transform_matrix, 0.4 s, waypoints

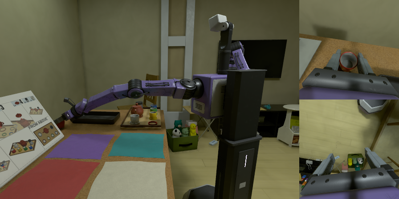R 475 -491 259, 0 0 -100, 0 100 0, 94. L 381 968 52, 37 80 -47, 91 -42 -1, 51. Base. Camera -759 782 410, 91 -34 -22, -35 -94 -1
right matrix: -1.000 0.000 0.000 0.475 0.000 1.000 -0.001 -0.491 0.000 -0.001 -1.000 0.259; gripper: 0.094
left matrix: 0.205 0.906 0.369 0.381 0.424 -0.422 0.801 0.968 0.882 -0.008 -0.471 0.052; gripper: 0.051
base: 0.000 0.000 0.000

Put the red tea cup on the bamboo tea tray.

right matrix: -1.000 0.000 0.001 0.474 0.000 1.000 0.000 -0.492 -0.001 0.000 -1.000 0.258
left matrix: 0.205 0.902 0.380 0.370 0.411 -0.432 0.803 0.922 0.888 -0.008 -0.459 0.133; gripper: 0.046
